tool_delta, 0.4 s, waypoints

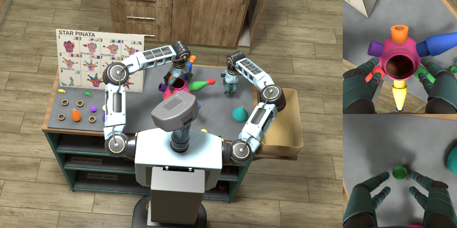R 356 1653 1184, 0 100 -1, 2 -1 -100, 41, tips 19 -29 131, 19 29 131, -19 29 131, -19 -29 131. L 92 1528 1119, 0 100 0, 85 0 52, 84, tips 19 50 131, 19 -50 131, -19 -50 131, -19 49 131. Base. Camera 2566, 3 85 52, 100 -4 0

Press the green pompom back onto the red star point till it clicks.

R500500503500499499499t500500500i500500500m500500500r500500500 L500500503501499500499t500500500m500499500r500500500 B500500500
